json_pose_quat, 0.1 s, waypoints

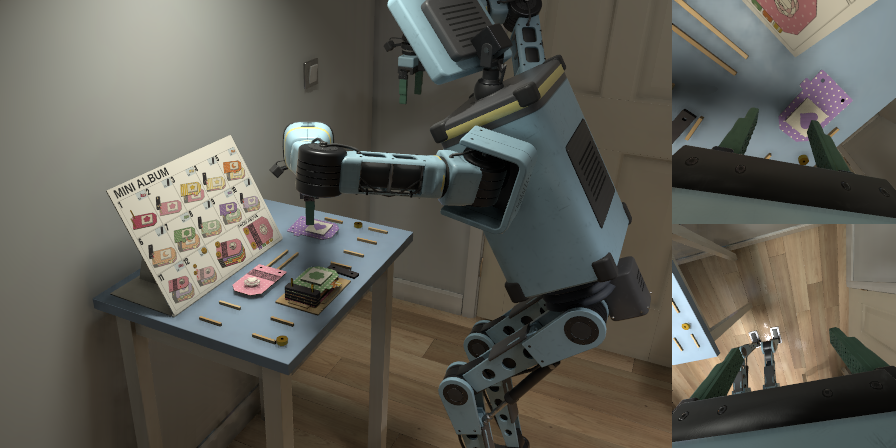R 439 -305 286, 0 0 -100, 0 -100 0, 110. L 517 176 84, 6 -10 -99, 45 -88 12, 63. Base. Camera -253 1552 813, 41 -80 -44, -89 -45 0
{"right": {"position": [0.439, -0.305, 0.286], "rotation": [0.000, 1.000, 0.000, 0.000], "gripper": 0.110}, "left": {"position": [0.517, 0.176, 0.084], "rotation": [0.058, 0.970, 0.235, 0.018], "gripper": 0.063}, "base": [0.000, 0.000, 0.000]}

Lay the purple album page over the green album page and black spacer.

{"left": {"position": [0.529, 0.147, 0.078], "rotation": [0.071, 0.993, 0.093, 0.012]}}
